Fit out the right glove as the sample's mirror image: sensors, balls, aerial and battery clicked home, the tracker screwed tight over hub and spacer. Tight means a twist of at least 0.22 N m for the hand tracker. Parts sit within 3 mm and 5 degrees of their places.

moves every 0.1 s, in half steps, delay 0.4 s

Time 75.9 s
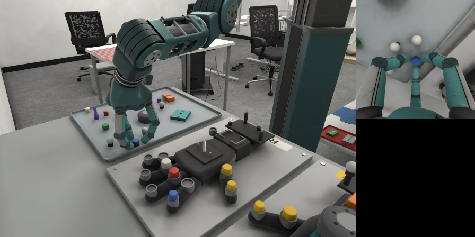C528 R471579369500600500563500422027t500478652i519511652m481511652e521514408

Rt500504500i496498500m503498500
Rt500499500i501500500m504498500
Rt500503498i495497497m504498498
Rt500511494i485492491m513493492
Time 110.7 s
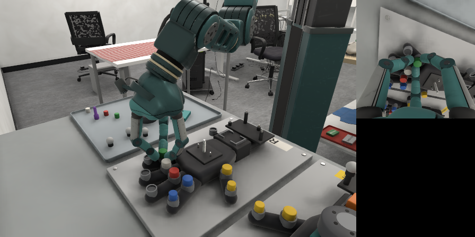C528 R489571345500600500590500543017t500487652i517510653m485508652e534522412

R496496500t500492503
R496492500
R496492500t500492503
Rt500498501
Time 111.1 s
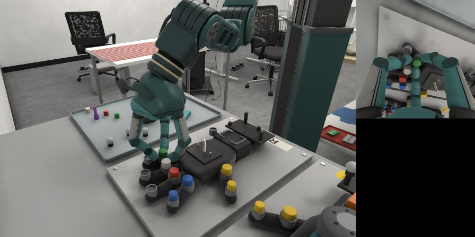C528 R490571345500600500590500543024t500482650i519511652m482510652e535522412

Rt500504500
Rt500505499
Rt500504499i498499500m503499500
Rt500506499i496498500m504497500
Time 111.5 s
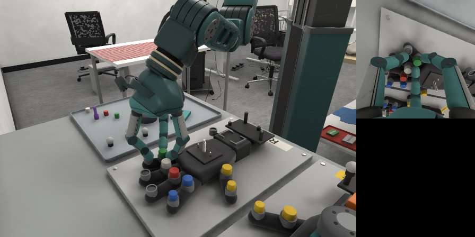C528 R489570345500600500590500543028t500474653i518510652m483510653e534522412

Rt500505500m505497500
Rt500505500i500500501m505497500
Rt500504500i501500500m501500500
Rt500505500
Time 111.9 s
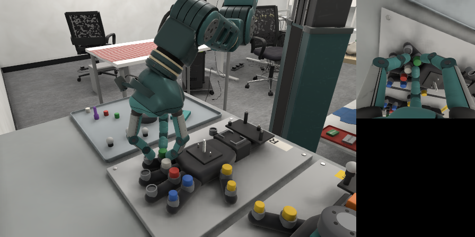C528 R489570345500600500590500543024t500479653i517510652m483510653e534522412

Rt500505500
Rt500505500
Rt500507497i489494495m511494495
Rt500522485i469482477m531482477
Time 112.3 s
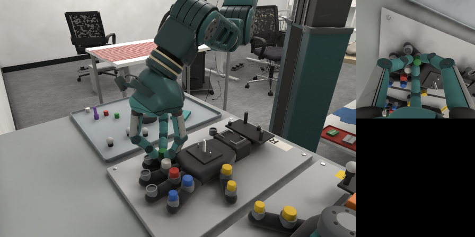C528 R489570345500600500590500543017t500485652i517510653m486508653e534522412

Rt500535471i456474456m543475455
Rt500537466i453473447m545474446
R500502502t500536468m544475447
R502516504t500534470m544475448
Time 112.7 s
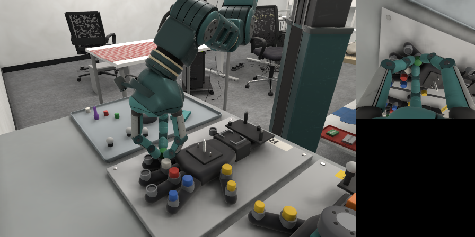C528 R489570345500600500590500543012t500490652i516509653m488507652e534522412

R507534509t500519483i454474449
R507546509t500493511
R507556511t500490515
R507554511t500494508i455474451
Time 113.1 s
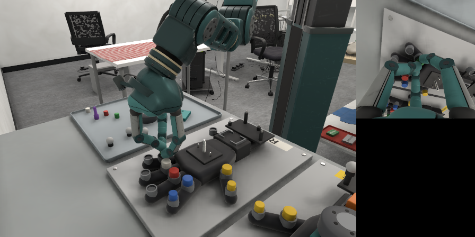C528 R489569345499600499590501543007t500505641i515509652m490506651e534522411

Rt500502498i455474453m543475450
R496504496500500500500t500504495 B500500500
Rt500502497
Rt500499501i455474452m543475449
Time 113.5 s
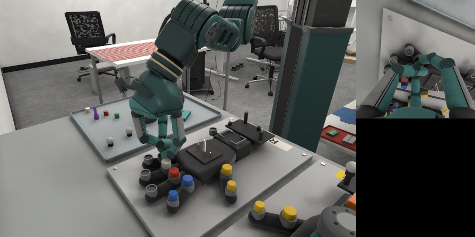C528 R489571345498600498590503543014t500517635i515509650m490506650e534522412

hold
hold
R500508498502500500500i468482475m530483474
Ri500500496m495503499
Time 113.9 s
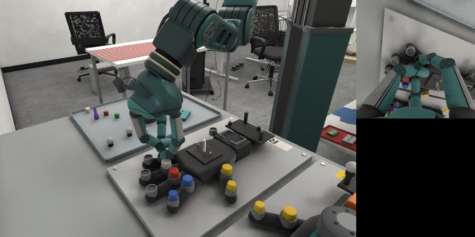C528 R488571344499600498590502544016t500520631i515509650m490506651e534522412

Ri511507497m490506499
Ri512507497m488507499
Ri514508498m486508502
Ri506503502m486508507
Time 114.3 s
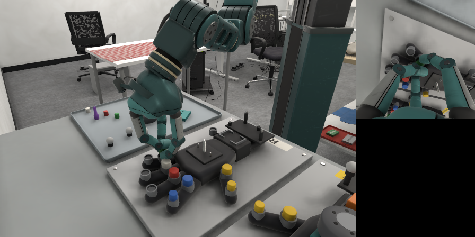C528 R488570345498600498590502544015t500519633i515509650m490506651e534522412

R502502496i498499503m492505507
Ri494496503m499500505
Rm504498504
Rm506497503
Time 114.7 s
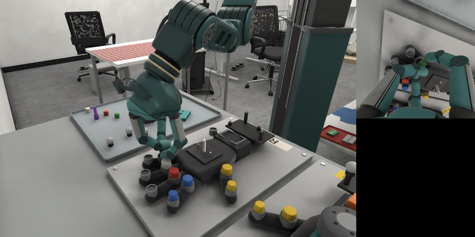C528 R488571345498600498590502544027t500519633i527515647m487508646e534522412

Ri498499500m504498503
Rm500500503
Rm495503503
Rm490506501
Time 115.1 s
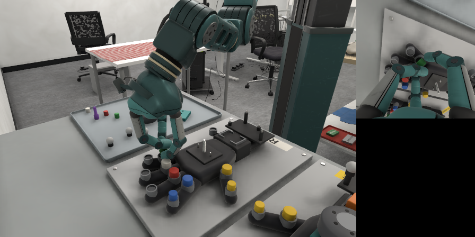C528 R488571345499600498590502544023t500519633i524514650m489506650e534522412

Rm487507499
R498502500m488507498
R500494498m486508499
R502486496502500498500m488507503
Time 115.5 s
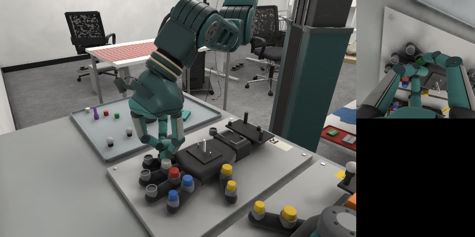C528 R489570344499600497590502544020t500519633i523513650m492505652e534522412

R504478498504500496500m492505506
R506474504504500498500m506497504
R505476508i500500501m509495503
R504486506m510494500
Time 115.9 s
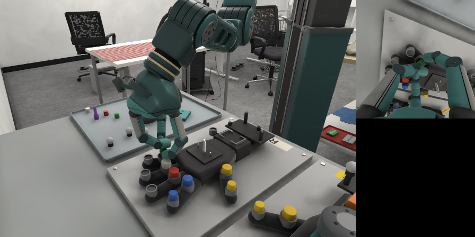C528 R488570345499600498590502544027t500519633i523513650m482510648e534522412

R502494504i499500502
Rm503498499
hold
R500500498t500502495i498499500m493504499
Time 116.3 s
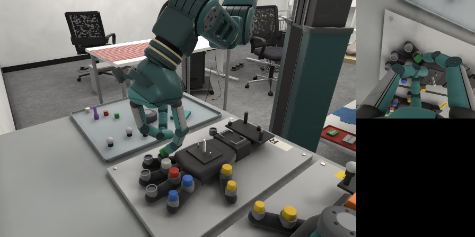C528 R489565346500600500590500544027t500519633i523513651m483510654e534522411

Rt500488507i498499500
Rt500479511
Rt500479510
Rt500479507
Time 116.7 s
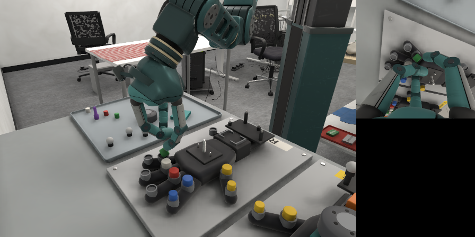C528 R489565346500600501590500544023t500519633i522513652m487507653e534522411

Rt500483504
hold
Rt500492503
Rt500490507
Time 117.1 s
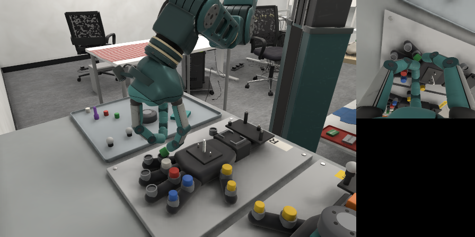C528 R489565346500600501590500544015t500499642i521512652m480511652e534522411

hold
hold
Rt500499501
hold
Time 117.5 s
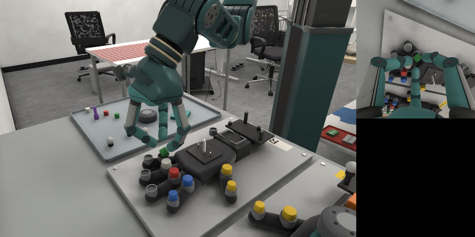C528 R489565346500600501590500544026t500483647i521512652m480512652e534522411

R500500502500500498500
R506500504505500490500
R510498505510500481500
R511498507512500475500
R510502507510500475500
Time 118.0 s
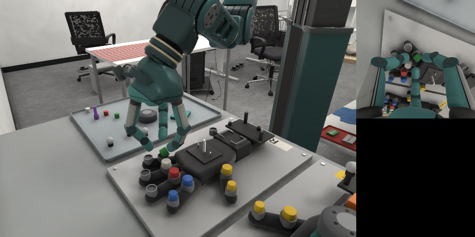C528 R489565346500600501590500544030t500476652i521512652m480512652e534522411

R506508504507502485500
R502510502
R500508500500500500500
R500506500
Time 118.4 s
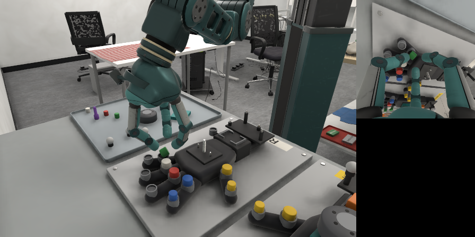C528 R492565347514599507589484543030t500476652i521512652m480512652e531519408

R498506500
R496506500
hold
R498504500
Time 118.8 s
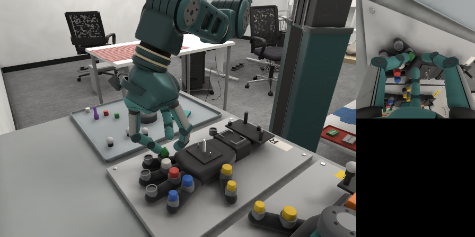C528 R492567348519598509588479542030t500476652i521512652m480512652e529517407

hold
Rt500500501
hold
hold
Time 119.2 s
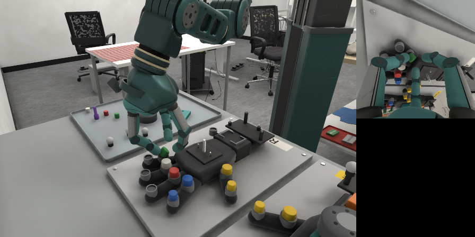C528 R492568348519598509588479542030t500476652i521512652m480512652e529517407

Rt500500499
Rt500500499
R500502500
R498504500
